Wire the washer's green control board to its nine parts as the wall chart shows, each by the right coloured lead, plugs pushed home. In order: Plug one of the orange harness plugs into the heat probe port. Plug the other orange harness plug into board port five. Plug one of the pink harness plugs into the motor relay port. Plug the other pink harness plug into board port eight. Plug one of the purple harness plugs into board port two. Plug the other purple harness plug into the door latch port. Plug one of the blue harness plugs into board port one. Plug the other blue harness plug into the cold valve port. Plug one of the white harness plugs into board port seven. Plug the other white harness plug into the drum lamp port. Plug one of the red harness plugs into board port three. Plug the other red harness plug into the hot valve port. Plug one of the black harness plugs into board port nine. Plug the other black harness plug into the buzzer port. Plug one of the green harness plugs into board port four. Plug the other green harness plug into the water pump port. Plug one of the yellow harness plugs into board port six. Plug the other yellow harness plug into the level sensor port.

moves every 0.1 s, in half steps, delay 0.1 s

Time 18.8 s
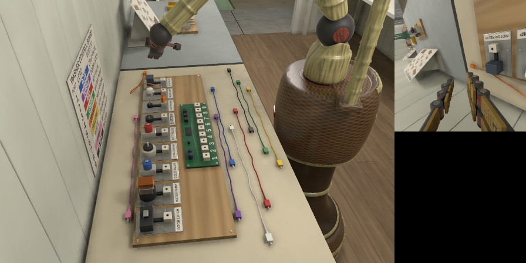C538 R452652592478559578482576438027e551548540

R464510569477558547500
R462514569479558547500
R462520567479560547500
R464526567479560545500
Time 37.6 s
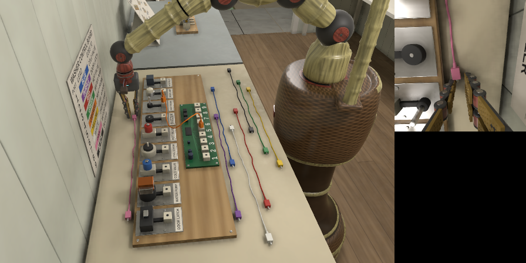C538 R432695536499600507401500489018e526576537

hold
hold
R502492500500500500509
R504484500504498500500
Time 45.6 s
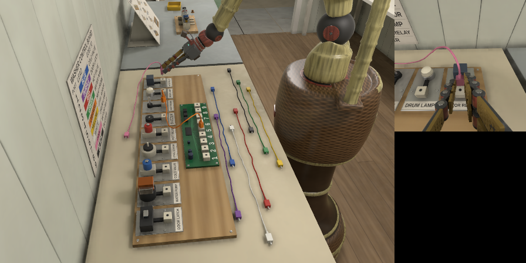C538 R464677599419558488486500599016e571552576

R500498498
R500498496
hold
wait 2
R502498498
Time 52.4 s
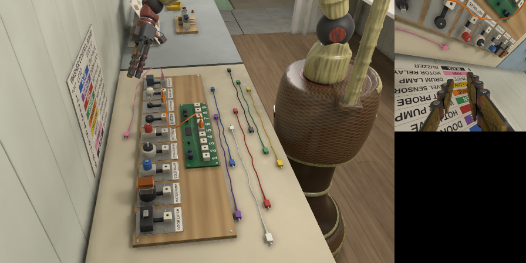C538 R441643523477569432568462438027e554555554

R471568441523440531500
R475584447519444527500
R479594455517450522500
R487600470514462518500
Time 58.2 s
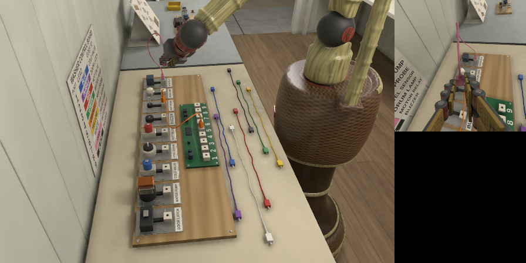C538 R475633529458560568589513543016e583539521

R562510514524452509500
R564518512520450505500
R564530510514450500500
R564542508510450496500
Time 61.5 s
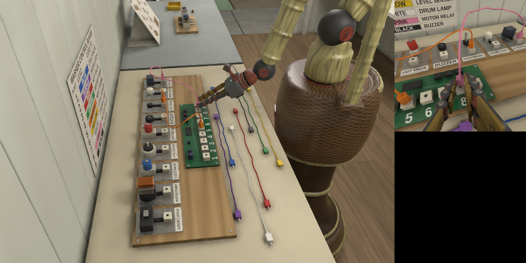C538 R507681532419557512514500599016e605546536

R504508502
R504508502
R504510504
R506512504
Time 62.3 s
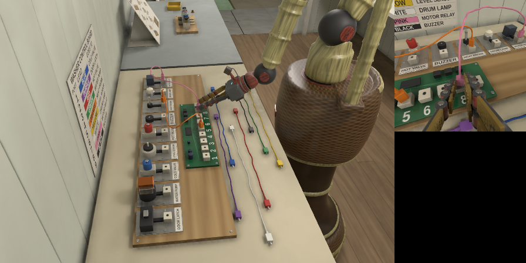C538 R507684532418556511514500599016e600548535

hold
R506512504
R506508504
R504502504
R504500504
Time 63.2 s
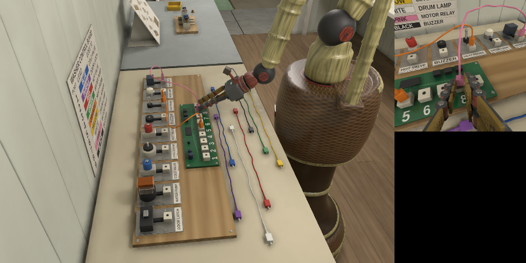C538 R507684532419557511514500599016e600547534

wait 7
R502496502500500500511
hold
hold
hold
hold
hold
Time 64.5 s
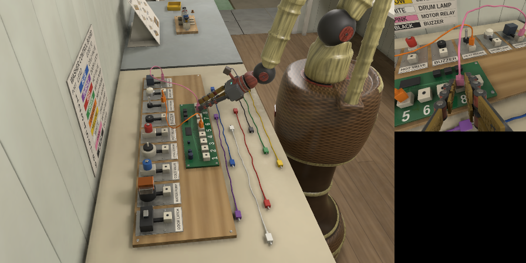C538 R507684532419557511514500599022e600547535

hold
hold
R514490500
R530478499496504500500
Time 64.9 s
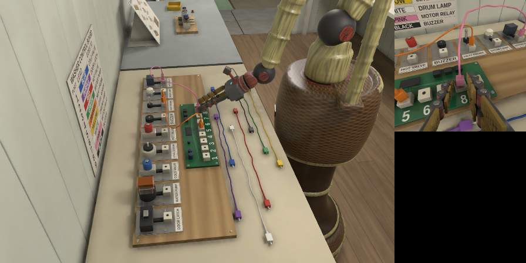C538 R507684532419557511514500599027e600547534

R546458495488514504500
R556446493478526507500
R548446495464542513500
R532456499454556517500
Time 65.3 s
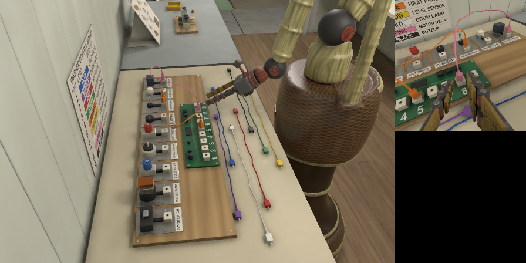C538 R516676531419556514523509597027e608541535

R518468498449560521500
R512476498447562523500
R510484500447562523500
R508486500447560525500
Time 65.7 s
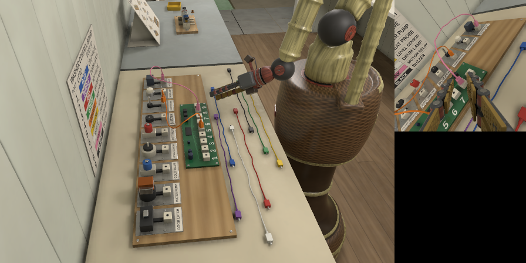C538 R521669530420552531558550564027e613539533

R506490502449560527500
R504492502449560527500
R502494500451558527500
R502496500451558529500
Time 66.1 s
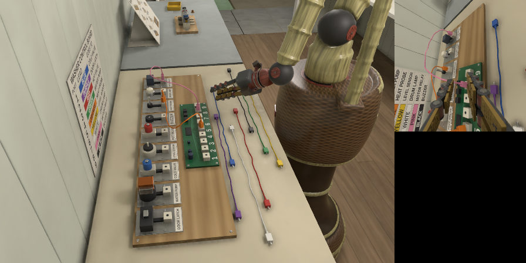C538 R521667530427552545562577511027e613541531

R502496500453560531500
R502498502453560531500
R502498502453560531500
R502500502455562533500
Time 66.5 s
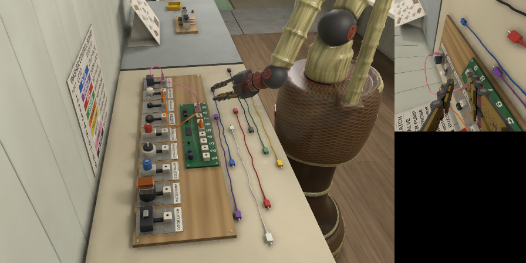C538 R521668530438554557537584459027e612545530

R502500500457562533500
R500502500459562533500
R500502502461562533500
R500504502461564533500
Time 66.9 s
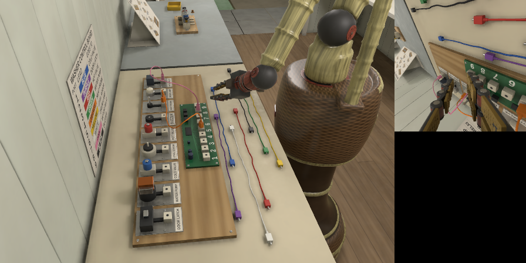C538 R521668530452560564490569428027e608547527

R500506500463566533500
R500506500465566533500
R502508500467566531500
R502510500469568531500
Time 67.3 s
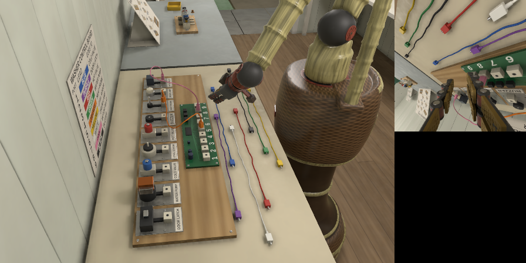C538 R521670529469568567440540431027e603549525

R500514500471570531500
R500518500471570529500
R500524500475566525500
R502532500479558521500
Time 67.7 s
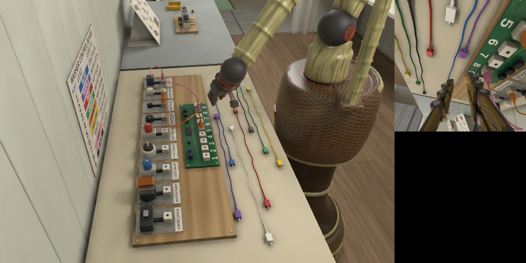C538 R520674529485576563409515461027e598551525

R502542500486542516500
R502544502492526510500
R504538502496514504500
R502524502
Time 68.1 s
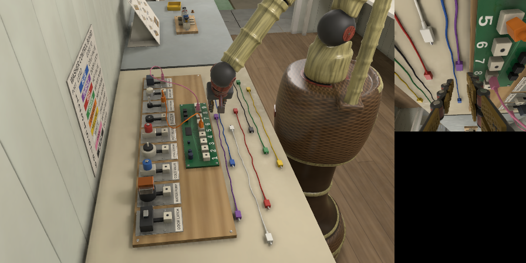C538 R520684529497581558400501494027e591555524

R502510502
hold
Re451448475
Re449448475
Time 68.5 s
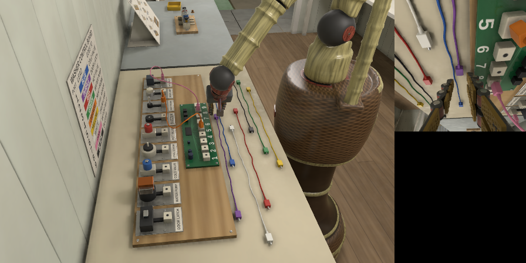C538 R520686529497582558400501495027e589557523

hold
hold
R504500500500498504500
R506506498498496508500
R510514496498492512500
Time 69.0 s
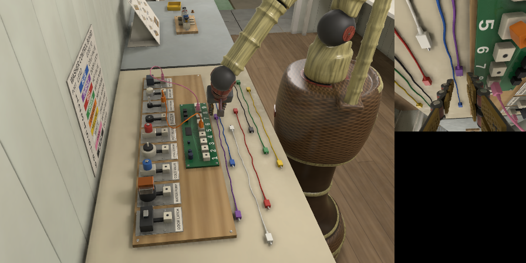C538 R520687529496582558400499494027e590557523

R512520496498490514500
R510522498498494512500
R506520500498496508500
R502516500
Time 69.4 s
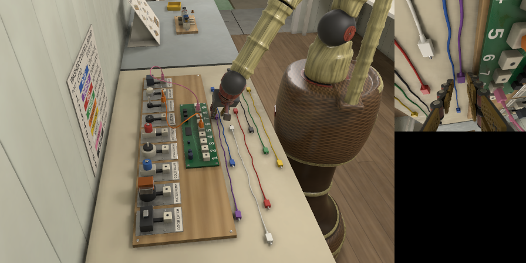C538 R522692528485582556401490489027e592556523

R502508500
Re474488483
R504498502
Re480492487
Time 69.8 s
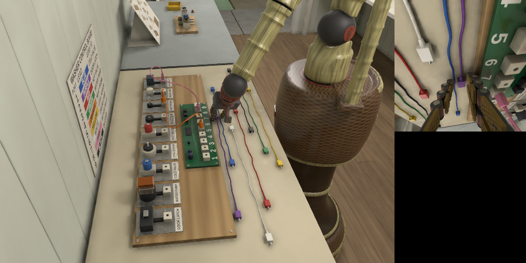C538 R522694528484582555401489488027e590556521

hold
R502498502
hold
R502498504
hold
R502498504
hold
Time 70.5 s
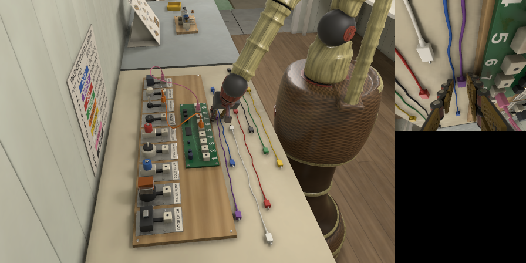C538 R522694528484582555401489488027e589554521

hold
R502498504502500500473
hold
hold
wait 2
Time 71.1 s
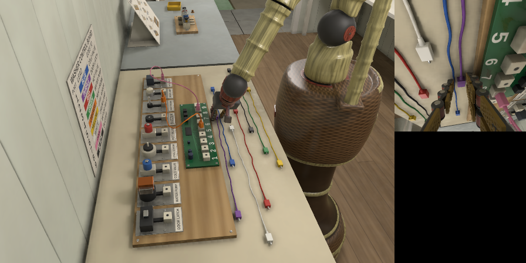C538 R522694528484581556401489488022e589555521

hold
hold
hold
hold
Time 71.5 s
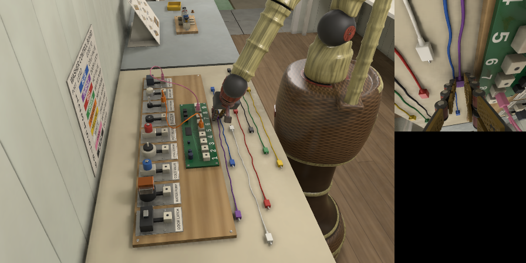C538 R522694528484581556401489488016e589555521

hold
R504484500498502498500
R504468496496502496500
R506448486486506490500
R513438474478512481500
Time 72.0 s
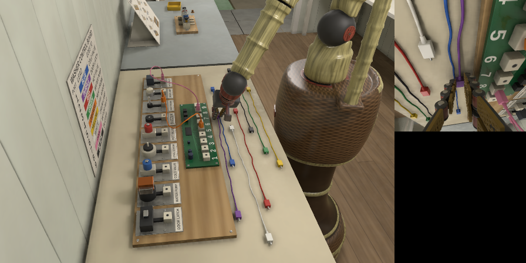C538 R522691528485582555401490488016e590553522

R515440464469516475500
R515452456459516471500
R513462452453516471500
R513468452449514475500
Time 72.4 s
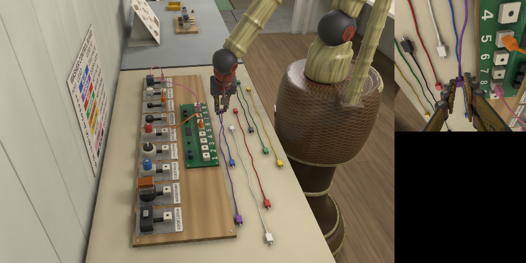C538 R525681522501592540400502497016e591542526

R511474452446514481500
R511476452444514487500
R507478452444514491500
R505480452444516495500
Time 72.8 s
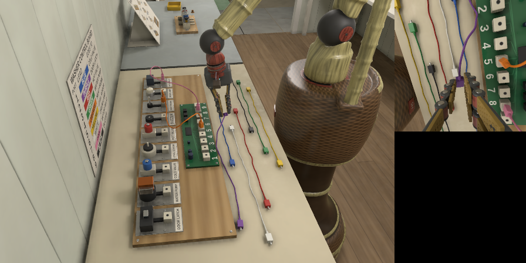C538 R527675510520598498402520503016e590538532

R503482454444518499500
R503484454444520505500
R499484454448524511500
R497484454450526515500
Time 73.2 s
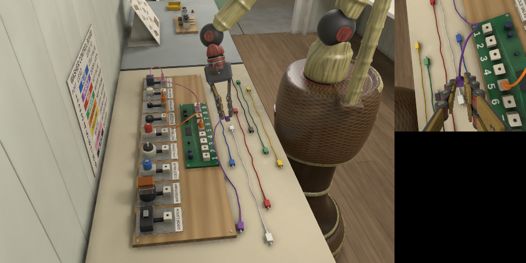C538 R528671499518589458403523506016e592539538

R495486452454530517500
R491488454458536519500
R487490456465542523500
R485492458471546523500
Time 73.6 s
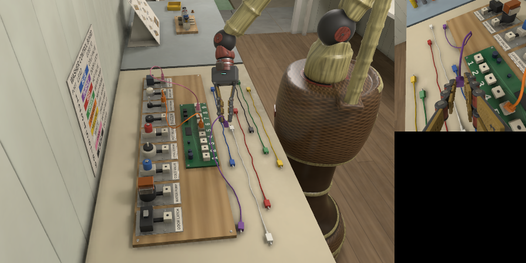C538 R526669489496571430403516521016e599543541

R481496464481548522500
R475498469490548518500
R471504475496548514500
R469512479502546510500
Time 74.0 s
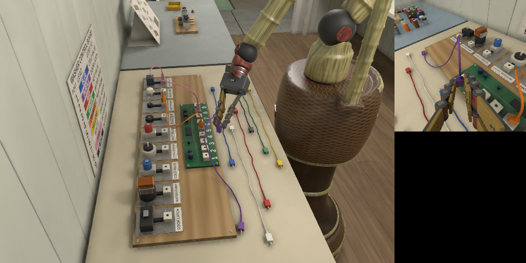C538 R522668480462557427414506550016e609544539

R470522489504538506500
R472528495506528502500
R478526499504516500500
R486520502
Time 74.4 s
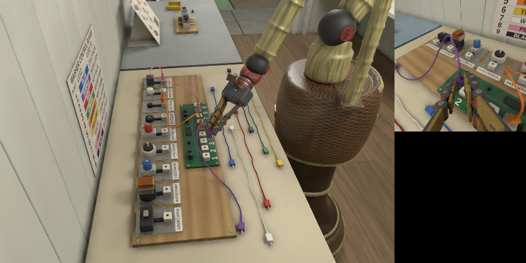C538 R514673477441556442430501572016e607545535

R496510504
hold
hold
hold
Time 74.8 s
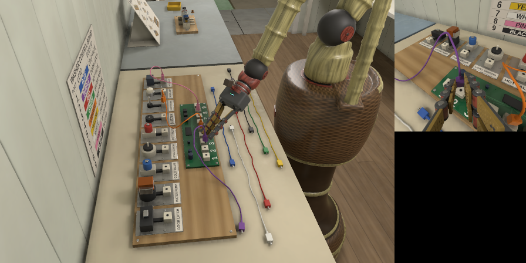C538 R512676477440557444432501574016e604547534

hold
hold
R500500500
R500506500502502502500
